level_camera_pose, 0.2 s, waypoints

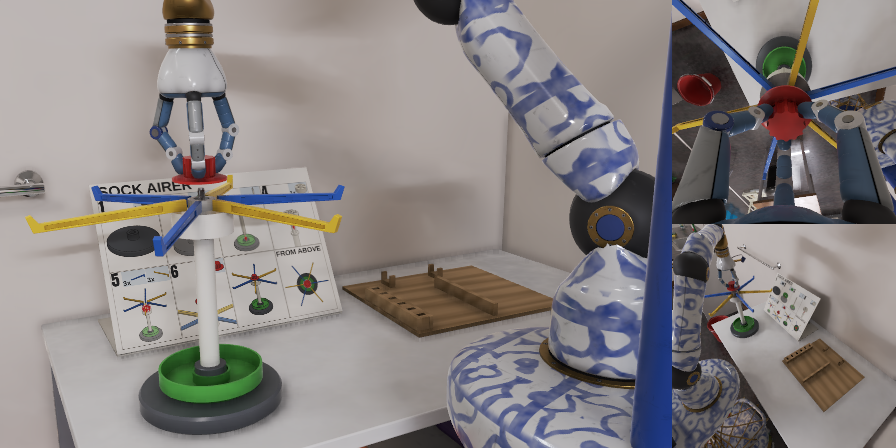R -183 120 884, 0 100 2, 96 0 -30, 32, tips 0 -22 145, 23 13 146, -20 12 146. Base. Camera 1217, 0 22 98, 100 1 0
R454530471500600502596500470032t500500500i500500500m500500500 B500500500

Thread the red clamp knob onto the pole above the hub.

R454530471501600502595500470019t500521490i470484482m528484483
